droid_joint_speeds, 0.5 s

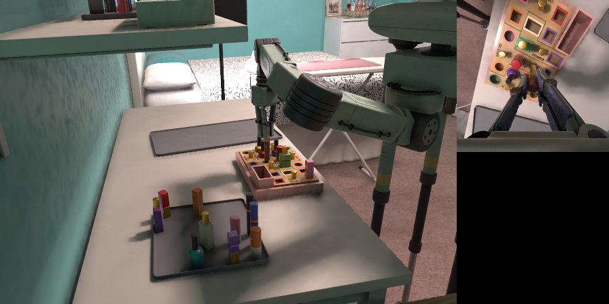R joints -7 109 72 118 -115 -96 -32, 437 -329 941, 0 0 -100, 99 10 0, 16. Torso joints 588. Base. Camera 1073 561 1344, -45 -80 -39, -86 50 -4

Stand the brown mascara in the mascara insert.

[0.00, -0.01, 0.01, 0.00, 0.01, 0.01, 0.01, 0.92, 0.000, 0.000, 0.000, 0.000]
